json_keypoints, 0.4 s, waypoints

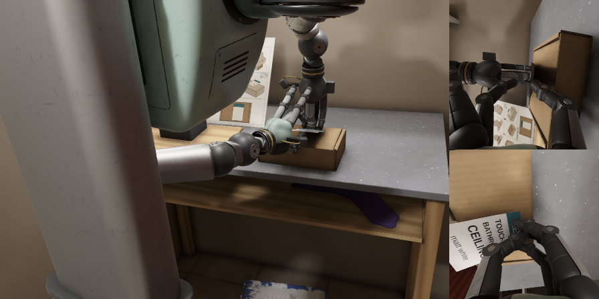R 649 27 81, 5 2 -100, 98 19 5, 0, tips 0 -1 141, 23 -10 140, 0 10 145, -23 -10 140. L 541 11 116, 98 -16 -16, -16 -2 -99, 21, tips 0 20 143, 23 -103 129, 0 -19 147, -23 -102 130. Base. Camera -403 -446 594, 71 54 -45, 56 -82 -9
{"right": {"points": [642.8, 24.6, 200.5, 639.2, 25.2, 80.2, 658.8, 28.9, 81.3], "thumb": [0.0, -1.0, 141.1], "index": [23.0, -9.8, 140.1], "middle": [0.0, 9.6, 144.8], "ring": [-23.0, -9.7, 140.0]}, "left": {"points": [424.1, 29.3, 135.2, 537.8, 10.1, 96.3, 544.4, 10.9, 136.7], "thumb": [0.0, 19.6, 143.4], "index": [23.0, -102.6, 129.1], "middle": [0.0, -19.1, 146.7], "ring": [-23.0, -102.3, 129.6]}, "base": [0.0, 0.0, 0.000]}

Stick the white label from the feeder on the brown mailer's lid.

{"right": {"points": [640.6, 23.0, 208.4, 635.7, 23.5, 88.1, 655.5, 27.3, 89.0], "thumb": [0.0, 14.8, 130.7], "index": [23.0, -8.9, 140.5], "middle": [0.0, -5.8, 140.0], "ring": [-23.0, -8.8, 140.4]}, "left": {"points": [425.6, 29.9, 135.2, 539.1, 10.6, 95.2, 546.1, 11.5, 137.6], "thumb": [0.0, 22.6, 144.9], "index": [23.0, -102.6, 129.0], "middle": [0.0, -19.1, 146.8], "ring": [-23.0, -101.6, 129.7]}, "base": [-0.1, 0.1, 0.001]}
